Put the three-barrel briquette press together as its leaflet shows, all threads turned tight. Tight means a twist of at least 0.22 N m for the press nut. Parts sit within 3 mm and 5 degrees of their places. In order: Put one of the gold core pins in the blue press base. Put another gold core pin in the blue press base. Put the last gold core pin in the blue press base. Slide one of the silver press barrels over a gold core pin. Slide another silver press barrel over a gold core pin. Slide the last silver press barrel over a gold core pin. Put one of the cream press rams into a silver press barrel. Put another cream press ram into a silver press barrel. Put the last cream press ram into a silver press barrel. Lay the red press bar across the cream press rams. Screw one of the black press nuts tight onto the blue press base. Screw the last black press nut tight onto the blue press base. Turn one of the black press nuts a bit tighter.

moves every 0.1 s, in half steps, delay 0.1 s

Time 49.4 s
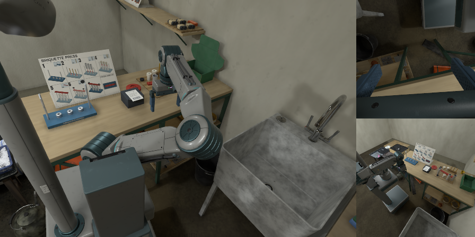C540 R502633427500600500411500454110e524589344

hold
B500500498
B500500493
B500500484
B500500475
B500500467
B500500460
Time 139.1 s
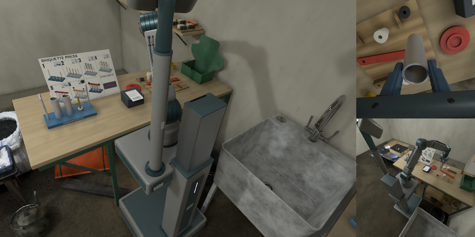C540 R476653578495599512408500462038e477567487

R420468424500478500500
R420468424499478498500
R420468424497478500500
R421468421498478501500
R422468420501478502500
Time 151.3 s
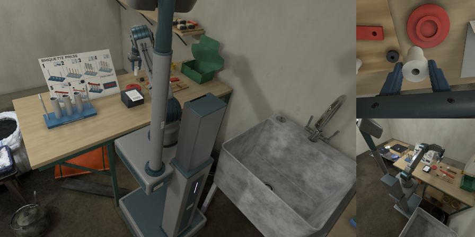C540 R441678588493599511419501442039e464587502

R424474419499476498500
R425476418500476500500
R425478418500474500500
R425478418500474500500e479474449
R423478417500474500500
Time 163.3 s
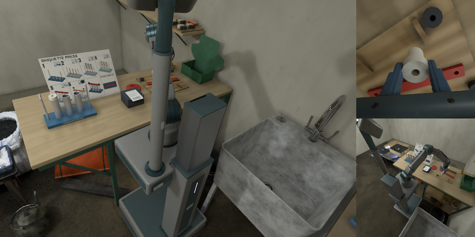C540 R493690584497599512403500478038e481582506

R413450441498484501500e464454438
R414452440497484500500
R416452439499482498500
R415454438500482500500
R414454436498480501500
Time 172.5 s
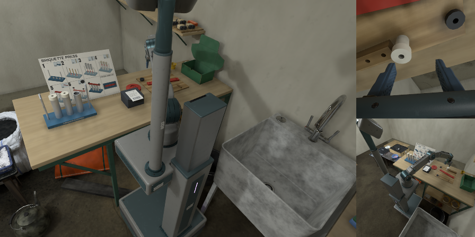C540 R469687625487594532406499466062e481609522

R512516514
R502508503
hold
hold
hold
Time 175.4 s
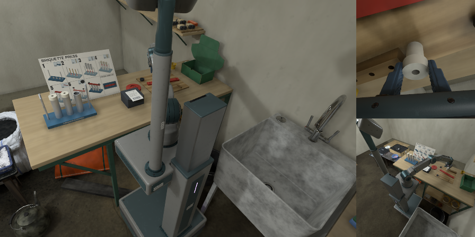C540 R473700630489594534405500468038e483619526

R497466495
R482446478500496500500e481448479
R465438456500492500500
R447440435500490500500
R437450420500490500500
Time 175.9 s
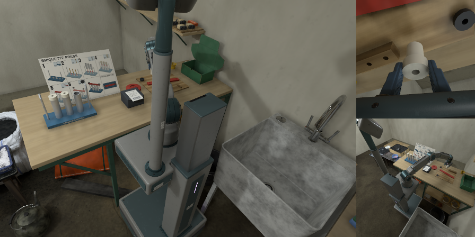C540 R468689624487593534406500465038e480609522

R432458413500488500500
R430460410499486498500
R430460410497486500500
R429460413497486500500
R429460413500484500500
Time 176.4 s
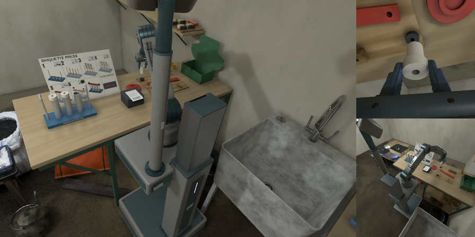C540 R450679601484593532411500455038e472587506

R429460413500484500500
R431460412500484500500
R431460412497484500500
R429460413497482500500
R429458413500482500500
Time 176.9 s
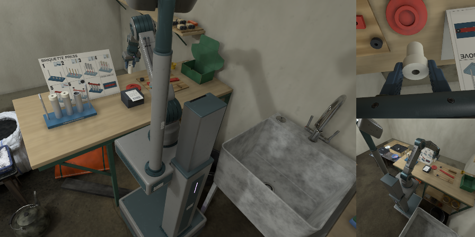C540 R432668578480594529418500442038e468572489

R431458412500482500500
R431458412500482500500e491470438
R431460412497482500500
R431462412497482500500
R433460411500482500500
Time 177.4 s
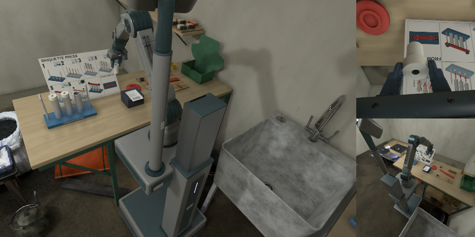C540 R414658555475594525429500430038e467564473

R433462411500484500500
R430464410500484500500
R430470410500484500500
R430474407500484500500
R431478404500484500500
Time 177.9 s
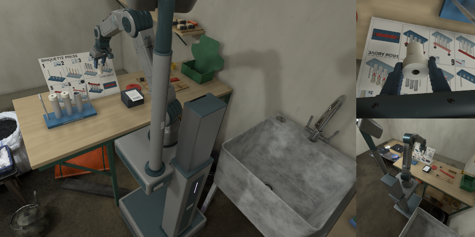C540 R396649532472594522440501420038e467559461

R429486406498484501500
R429496406498486501500
R433516408500486500500
R438534412500488500500
R453556433500490500500
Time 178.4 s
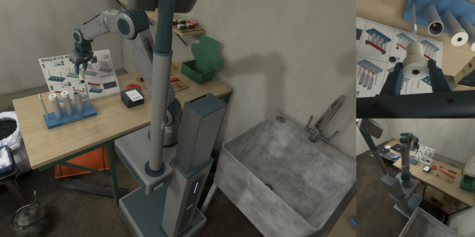C540 R379649507469594518451500413038e464558453

R469566456500492500500
R485556479500494500500
R494536492
R500518500498498501500
hold
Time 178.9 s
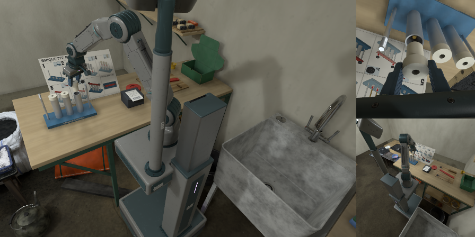C540 R373662499469594516456501410038e457562452

hold
hold
R502506499
R502514499
R500516500
R500514500
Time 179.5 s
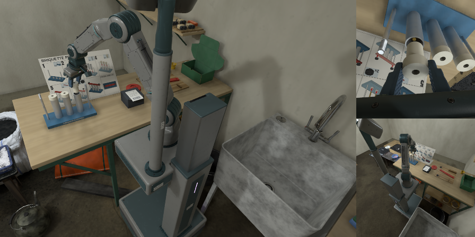C540 R373663499468594515456500410038e456562453

R500514500
R500516500
R500518500
R502522499
R502524499
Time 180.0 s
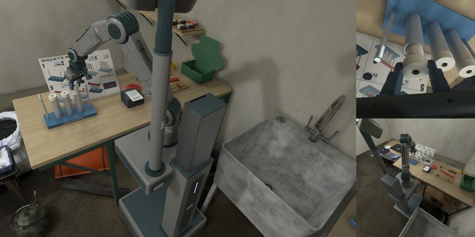C540 R373667499468594515456500410038e454563454

R500526500
R500526500
R500524500
R501518502
R500512500
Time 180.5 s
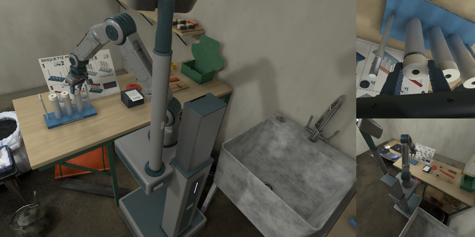C540 R373674499468594515456500410038e452565455

R502506499
R502502499
hold
hold
R500502500500500500510
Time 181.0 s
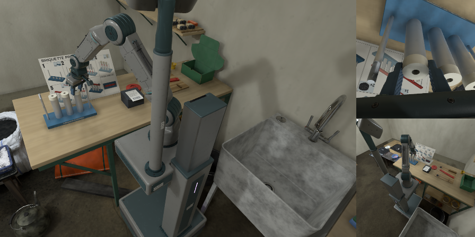C540 R373675499468594515456500410038e451566455

hold
hold
hold
R500492500
R500478500
R497462510500502500500
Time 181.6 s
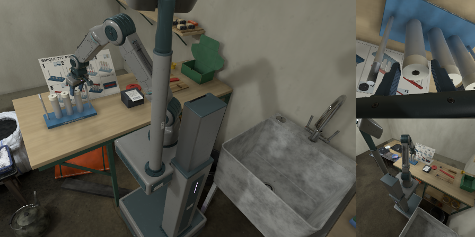C540 R373675499468594515456500410048e451566455

R492454523499506498500
R496460549499514498508e496502498
R515472580499522498500
R538486596499530498500
R562498598499534498500
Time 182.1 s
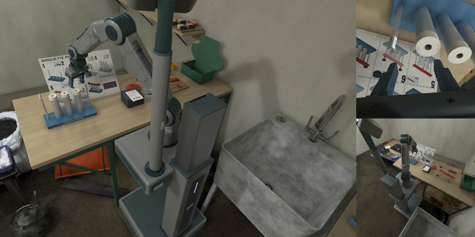C540 R373666508471594518448500414056e452565455

R575506589498536497500
R583510581498538497500
R584514575498540497500
R585516570499540498500
R584516564499540498500
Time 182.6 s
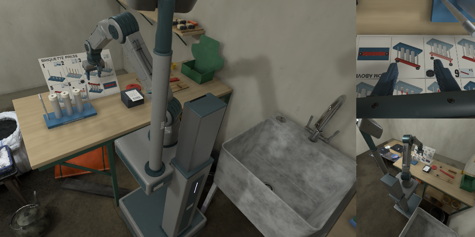C540 R391667531480595524423500436056e454566461

R581516560499540498500
R582516558496540498500
R581518556496540498500
R579518554496540498500
R578518553497538500500
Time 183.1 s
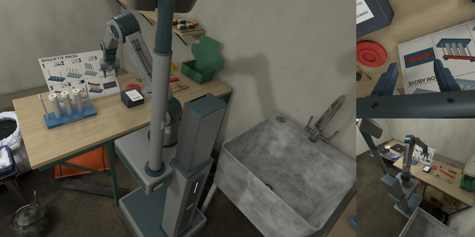C540 R413672547490596527405500467056e454567467

R576518552497538500500
R577518551497540500500
R576518552497540500500
R574520550497540500500
R576520552497540500500
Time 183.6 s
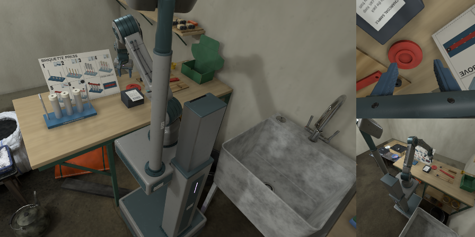C540 R432677560500597526400500502056e454572475

R576522552497538500500e493530542
R576522552498538501500e495534545
R576522552497540502500
R575522555497540502500
R576524557497540502500
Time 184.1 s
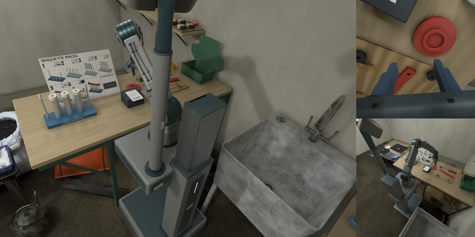C540 R452682574508597521407500537056e453580486

R577526558498538501500
R580528561498540501500
R580528566498540501500
R581532570497538502500
R579534574498536504500
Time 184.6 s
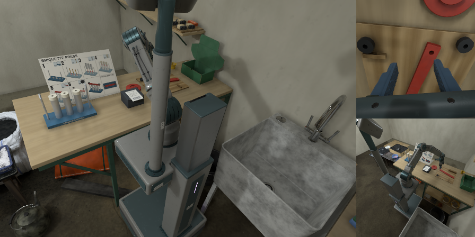C540 R472689590513598515426500568056e457593502

R577536575500536503500
R569536574500532503500
R558538569500526503500
R542536553501518502500
R521530529500512500500
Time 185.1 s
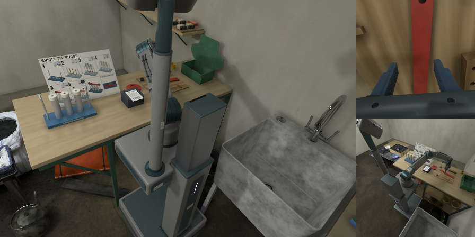C540 R490698609514599508450500586056e471614521

R505518511
R501508504
R501502502
hold
hold
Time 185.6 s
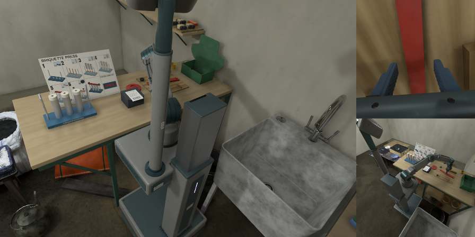C540 R494703613515599507454500589056e475621524

R504508502
R510518503
R510526503
R506528501502500499500
R502526499
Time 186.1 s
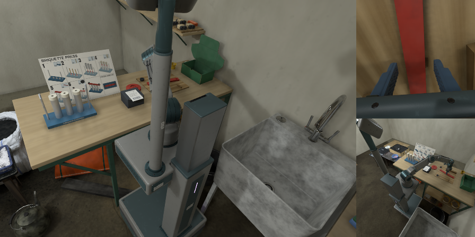C540 R495707613515599507454500589056e476623525

R502520499
R500512500
R500508500
hold
hold
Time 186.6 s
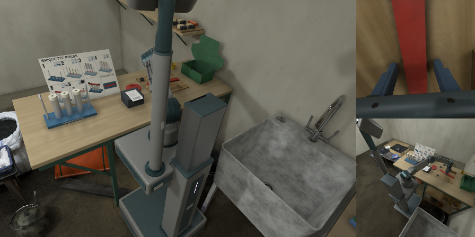C540 R495711613515598508454500589056e476625525

R502500499500500500460
R500500500500500500460
R500500500500500500460
R500500500500500500490
R500500500500500500490
R500500500500500500490
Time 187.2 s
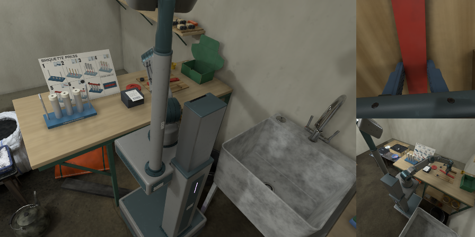C540 R495711613515598508454500589034e476625525

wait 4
R500484500
R495466496
R479442483
R459428465
R437424449500498500500e437424451
